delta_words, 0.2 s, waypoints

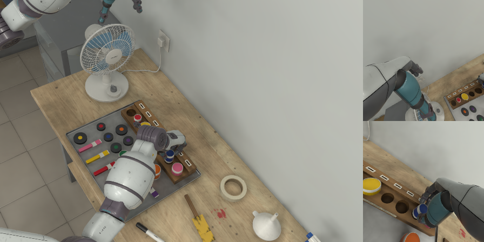R 103 1272 804, 1 100 -1, 81 0 59, 29, tips 21 33 153, 34 82 154, 9 81 154. L -116 790 1045, 0 100 0, -80 0 -60, 119, tips 21 14 152, 30 -130 154, 6 -130 154. Base. Camera 1371, 9 79 60, 99 -12 0

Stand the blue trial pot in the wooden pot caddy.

R left 1 down 9 near 1 tipright 1 close 15t500513497i499494498m500493498 L right 0 B500500500
